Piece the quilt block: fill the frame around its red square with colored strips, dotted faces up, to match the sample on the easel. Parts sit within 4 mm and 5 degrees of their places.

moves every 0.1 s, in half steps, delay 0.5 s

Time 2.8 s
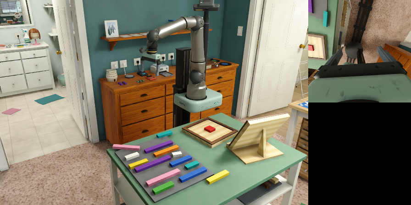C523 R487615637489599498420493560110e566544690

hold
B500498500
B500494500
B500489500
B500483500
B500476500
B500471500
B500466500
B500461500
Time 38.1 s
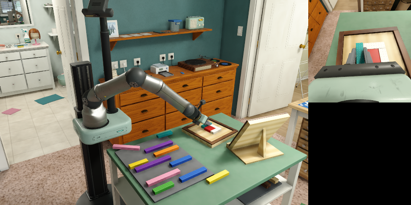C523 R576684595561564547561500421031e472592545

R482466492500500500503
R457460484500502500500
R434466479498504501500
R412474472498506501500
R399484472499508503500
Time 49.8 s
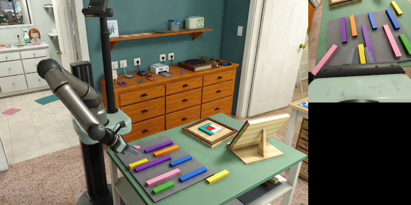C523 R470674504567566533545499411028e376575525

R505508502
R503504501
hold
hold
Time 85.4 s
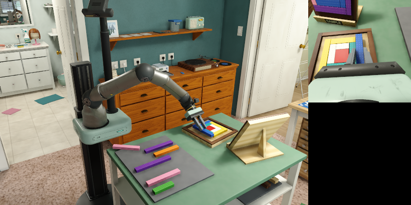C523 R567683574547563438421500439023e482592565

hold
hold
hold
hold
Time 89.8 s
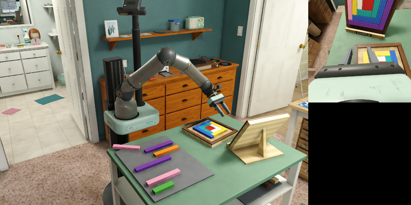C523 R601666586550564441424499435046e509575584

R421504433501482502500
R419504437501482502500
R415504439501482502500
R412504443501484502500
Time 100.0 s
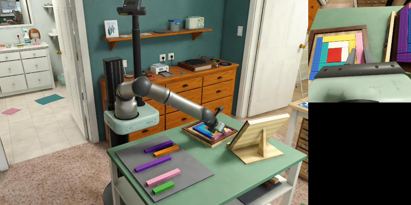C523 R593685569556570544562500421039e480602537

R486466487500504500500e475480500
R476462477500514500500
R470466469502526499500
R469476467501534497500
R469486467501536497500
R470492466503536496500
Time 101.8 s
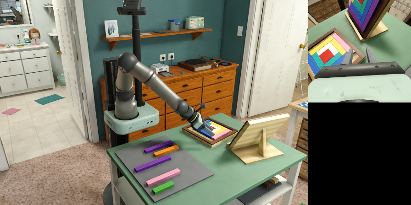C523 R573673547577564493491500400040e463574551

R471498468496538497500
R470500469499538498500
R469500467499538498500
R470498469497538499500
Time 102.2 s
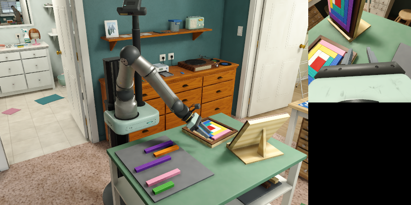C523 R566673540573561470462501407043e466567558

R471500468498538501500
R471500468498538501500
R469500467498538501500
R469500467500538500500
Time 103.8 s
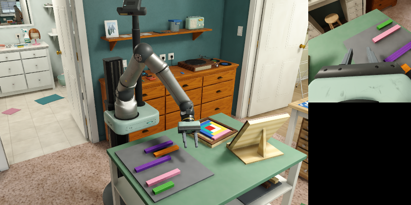C523 R539672511501560420400500499043e482567566

R468504470502536499500
R468504470502536499500
R468504470502538499500
R470502469502538499500
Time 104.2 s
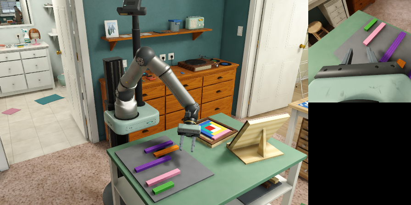C523 R531673503475562426405500532044e485572561

R471504470502538499500
R465506469501538497500
R463510465501536497500e494534467
R459516461500528500500
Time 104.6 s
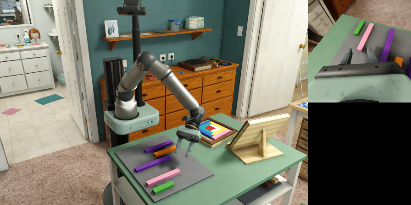C523 R524674496456564437418500558046e486578557

R457522462500518500500
R467524472500508500500
R480522484
R489516492
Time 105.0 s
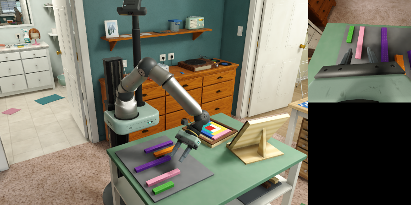C523 R517675490442565451436500577046e487583552

hold
R499502498
hold
R500500500
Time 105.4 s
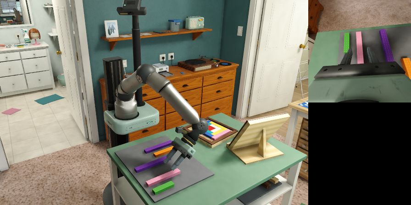C523 R509679483436566461448500586046e485589546

hold
hold
hold
R488514495
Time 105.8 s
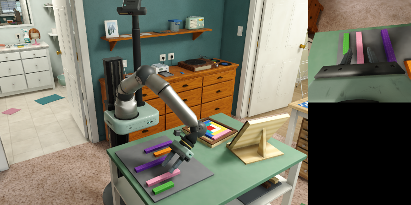C523 R507681481436566461448500586046e485590546

R478528489
R480532488
R486526491500500500490
R491516496
R494508497
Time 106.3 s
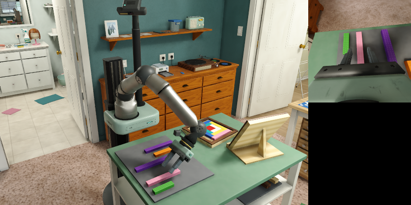C523 R507682481436566461448500585046e485590546

hold
hold
R501500502500500500476
hold
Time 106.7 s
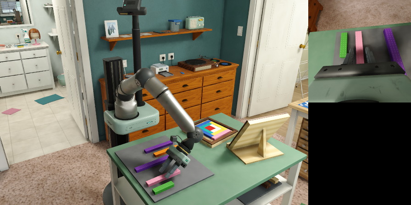C523 R503688479435566461448500586036e484593543

hold
hold
hold
hold
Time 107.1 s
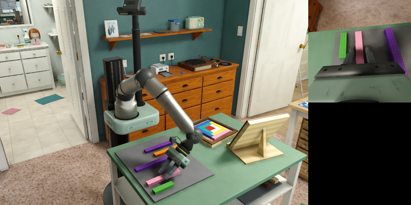C523 R503688479435566461448500586024e484593543

R500482500
R503460501
R512444514500496500500
R523438531501492502500
R544446552501482502500
R557464569500472500500e504454541
R564478577500468500500e506460540
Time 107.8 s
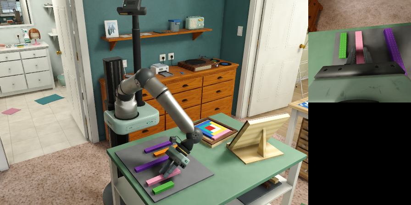C523 R503687479435565461448500586023e483592543

R564486577500466500500
R566490576500464500500
R565492579500464500500
R566494580502464499500
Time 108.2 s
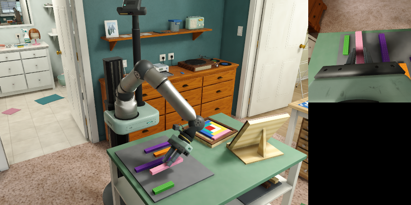C523 R508675486439566456442500581023e483582550

R567496578500464500500
R565498579500464500500e515486528
R565498579500464500500e513488525
R565498579500464500500
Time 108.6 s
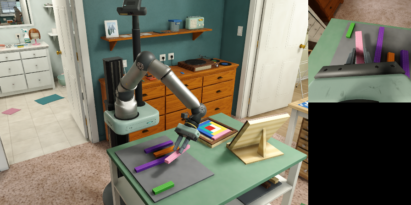C523 R523671503452565441422500563023e485574559

R568500580500464500500
R568500580502464499500
R565500579502464499500
R565500579500462500500
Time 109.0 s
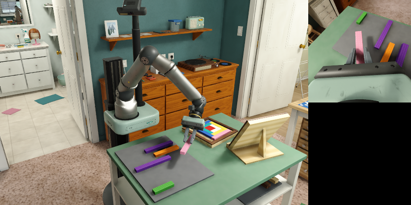C523 R538670521471565430408500539023e489570567

R566502580500462500500e521504518
R566502580500464500500e523508513
R568504580500464500500
R568504580500464500500
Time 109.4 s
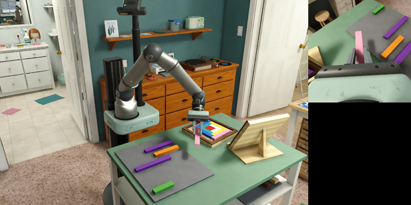C523 R552670538491565425401500512023e493568574

R566504580502464499500
R565506579502462499500
R566508580500462500500
R567510582500468500500
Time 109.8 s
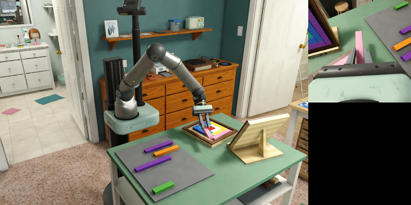C523 R567670556513565425401500483023e498569578

R563514580500474500500
R551522566500484500500e543536513
R540528549501494497500
R523532526
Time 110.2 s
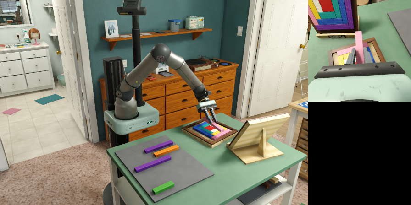C523 R582671574533566432410500456023e504571582

R507528510
R501518502
R500510500
hold
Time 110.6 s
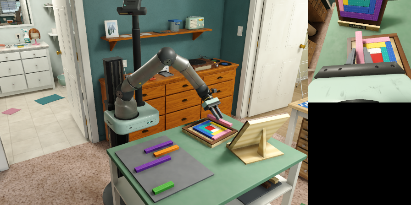C523 R595674591545566440420499440023e513577586

hold
hold
hold
hold
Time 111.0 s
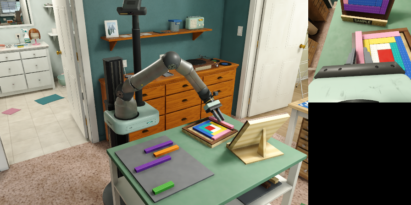C523 R598680595546565440421501439023e518582588

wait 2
R501500502
R499502503498500501500
R498506501
R500508500
R499510498
R499508498
R497508499
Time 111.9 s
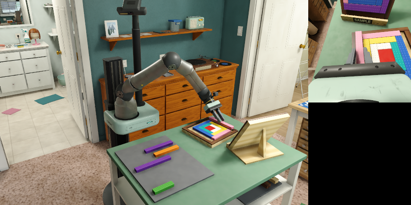C523 R598681595546565440421500439023e518583588

R498510501
R500508500
R500504500500500500517
hold
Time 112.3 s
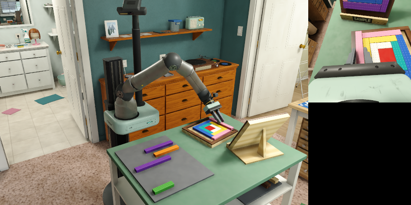C523 R598683595546565440421500439023e519584588

hold
hold
hold
hold
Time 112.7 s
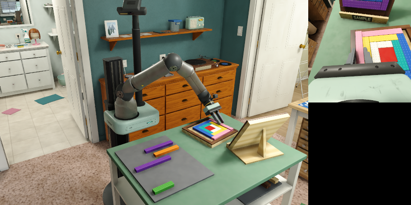C523 R598684595546565440421500439023e520585588

R497482504
R488466504501498502500
R469458489501490502500
R453460468503482501500
R442470452504476503500
R435484442506470506500
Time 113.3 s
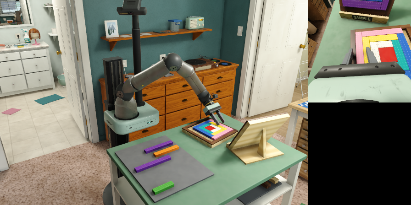C523 R598685595546565440421500439040e520585588

R434492440506466508500e400450458
R432492441506464508503
R432494441506464508500
R431496444505466509500
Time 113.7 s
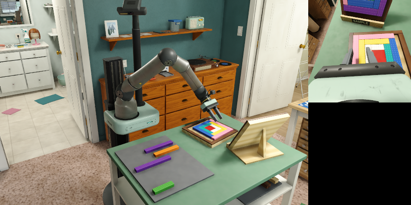C523 R592676592550566444425500433040e511575585

R430498445505466509500
R427498448504464507500
R422500449503464505500
R421500449502464504500
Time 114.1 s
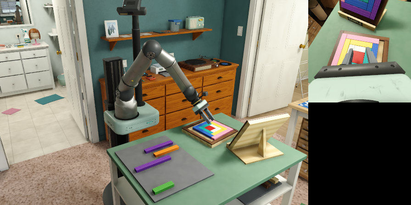C523 R577673579559571461445500417043e489563577

R418500453500464500500
R417500456499466498500
R417502459501466497500
R416502461503464496503
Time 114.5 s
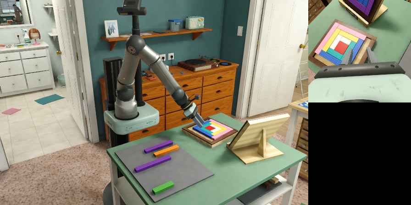C523 R561673567562576479469500405043e469558573

R414502462502464495500
R414504462501466493500
R414506467502466492500
R412506468503464494500
